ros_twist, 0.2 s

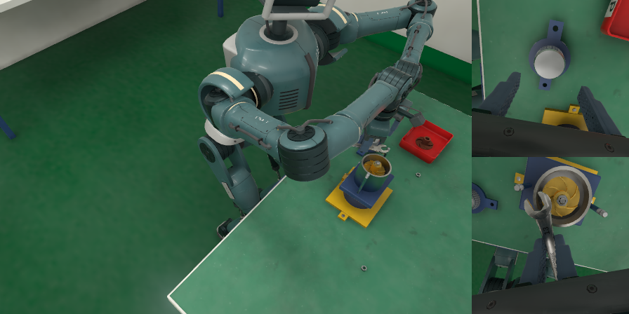R 354 -7 212, 1 0 -100, 50 -87 1, 13. L 326 193 111, 0 -1 -100, 100 -4 0, 76. Base. Camera 488 -670 912, -41 45 -79, 74 68 0

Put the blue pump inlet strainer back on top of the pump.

right_twist: {linear: {x: 0.000, y: 0.000, z: 0.000}, angular: {x: 0.00, y: 0.00, z: 0.00}}
right_gripper: {position: 0.000}
left_twist: {linear: {x: -0.015, y: 0.032, z: -0.110}, angular: {x: 0.00, y: 0.00, z: 0.18}}
left_gripper: {position: 0.076}
cmd_vel: {linear: {x: 0.000, y: 0.000}, angular: {z: 0.00}}
